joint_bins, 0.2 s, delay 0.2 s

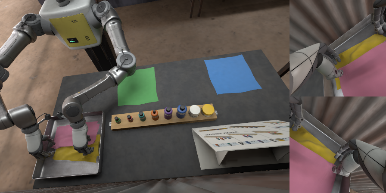R joints 85 38 -76 60 -113 59 -134, 816 -104 45, 0 0 -100, 100 0 0, 28, tips 15 29 134, 25 73 135, 6 73 135, -12 74 132. L joints 71 32 -61 79 44 -74 60, 816 92 44, 0 0 -100, -100 0 0, 28, tips 15 -28 134, 25 -73 135, 6 -73 135, -11 -74 131. Torso joints 632. Base. Camera 989 464 759, -50 -7 -86, 7 99 -12

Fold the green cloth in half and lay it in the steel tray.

131 131 129 133 130 132 129 97 128 126 128 128 130 128 128 130 128 128 130 128 130 130 130 132 130 123 128 98 128 130 128 128 126 128 128 126 128 128 126 128 128 128 128 128
